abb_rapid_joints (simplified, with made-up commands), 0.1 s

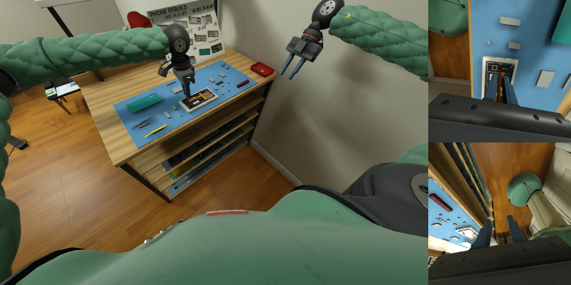R joints 76 79 -69 111 -61 93 -81, 614 -455 157, -21 45 -87, -91 -41 0, 34. L joints 90 28 -91 109 90 -89 -170, 690 -31 85, 0 0 -100, 95 32 0, 12. Torso joints 575. Base. Camera 130 -22 501, 54 -13 -83, -24 -97 0
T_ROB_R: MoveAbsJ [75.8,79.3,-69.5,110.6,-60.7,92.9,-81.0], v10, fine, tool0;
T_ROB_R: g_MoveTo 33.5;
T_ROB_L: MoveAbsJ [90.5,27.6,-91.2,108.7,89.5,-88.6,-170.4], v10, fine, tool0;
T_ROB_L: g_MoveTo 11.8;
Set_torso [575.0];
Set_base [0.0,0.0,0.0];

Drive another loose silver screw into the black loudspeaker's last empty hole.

T_ROB_R: MoveAbsJ [75.8,79.4,-69.5,110.6,-60.6,92.8,-81.0], v10, fine, tool0;
T_ROB_L: MoveAbsJ [91.1,27.0,-90.6,108.2,90.3,-89.4,-167.9], v80, fine, tool0;
T_ROB_L: g_MoveTo 0.2;
